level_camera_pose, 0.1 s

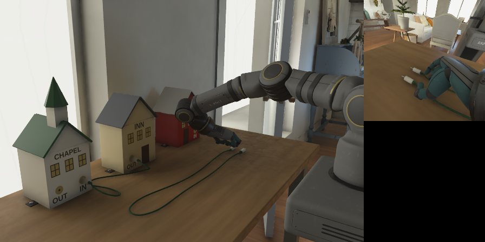R 167 389 1079, 29 79 54, 88 0 -48, 15, tips 14 20 90, 14 59 91, 5 37 62. Base. Camera 1181, 0 27 96, 100 0 0
R542597520529579554588500452015t500500500i500500500m500500500 B500500500

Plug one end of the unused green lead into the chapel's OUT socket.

R544600523529579554588500452015
